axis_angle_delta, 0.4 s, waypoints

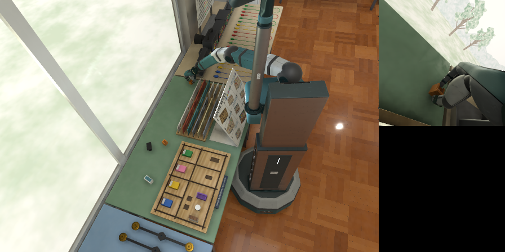R 508 573 804, 11 -6 -99, 49 87 0, 15, tips 15 25 124, 16 66 125, 6 43 73. Base. Camera -867 316 2203, 56 14 -82, 7 -99 -12

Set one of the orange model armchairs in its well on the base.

rotation: 0.48 0.64 0.60 0.2; gripper: 1.1; thumb: 0.0 0.4 0.0; index: 0.0 -0.3 0.0; middle: 0.0 0.0 -0.1
base: 0.0 0.0 0.0
